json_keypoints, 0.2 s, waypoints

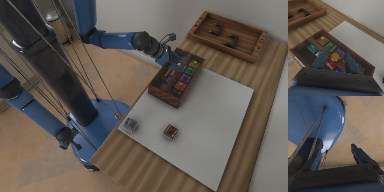R 59 -216 539, -30 0 -95, 14 -99 -4, 94. L 426 339 943, 64 44 -63, 57 -82 0, 56. Base. Camera 617 -212 1568, -31 42 -85, 82 58 -1
{"right": {"points": [94.8, -215.7, 653.7, 51.0, -159.6, 541.6, 66.7, -272.4, 536.9]}, "left": {"points": [349.0, 285.4, 1018.9, 447.2, 307.3, 943.3, 404.0, 369.7, 943.4]}, "base": [0.0, 0.0, 0.000]}

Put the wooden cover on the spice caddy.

{"right": {"points": [94.7, -216.0, 653.9, 51.0, -159.8, 541.7, 66.7, -272.6, 537.0]}, "left": {"points": [327.6, 270.5, 1057.7, 436.7, 276.9, 982.1, 371.8, 370.5, 982.2]}, "base": [-0.1, 0.0, 0.000]}
